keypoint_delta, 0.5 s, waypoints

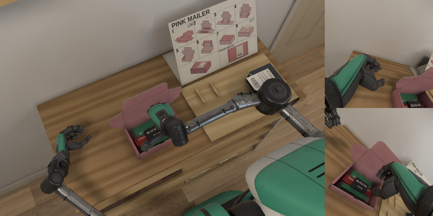R -6 1013 446, 3 99 17, -52 -13 85, 37, tips 15 20 125, 21 73 126, 4 71 126, -13 72 122, -27 74 109. L -272 1034 409, 64 50 59, 68 0 -74, 28, tips 15 -25 124, 21 -68 125, 4 -69 125, -12 -69 122, -27 -71 109. Base. Camera 2004, 1 90 44, 100 -1 0

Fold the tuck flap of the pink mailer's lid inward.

R487406556467502512476497494t500506500i499494499m500497499r500497500l500497500 L543499520496500506501500499t500500500i500500500m500501500r500500500l499500500 B500500500
